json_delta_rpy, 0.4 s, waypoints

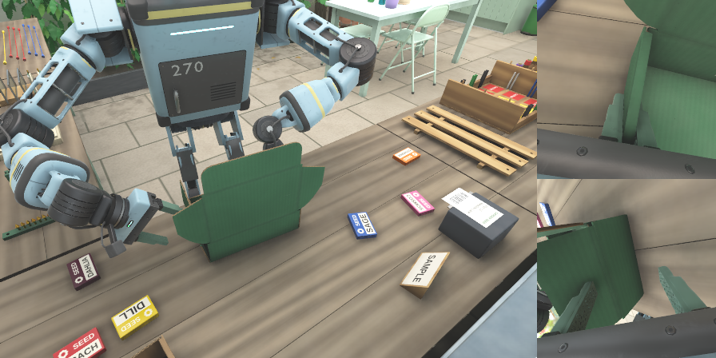R 524 -209 80, -2 71 -70, 3 -70 -71, 78. L 517 84 26, 56 3 -83, 5 -100 0, 9. Base. Camera 1037 -188 634, -69 29 -66, 39 92 0

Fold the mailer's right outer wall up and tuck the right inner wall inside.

{"right": {"position": {"x": -1.6, "y": 56.9, "z": -4.1}, "rotation": {"roll": -4.3, "pitch": 0.0, "yaw": -0.1}, "grip": 0.64}, "left": {"position": {"x": 0.7, "y": 1.2, "z": -6.9}, "rotation": {"roll": 0.2, "pitch": -0.5, "yaw": 0.4}, "grip": 0.06}}
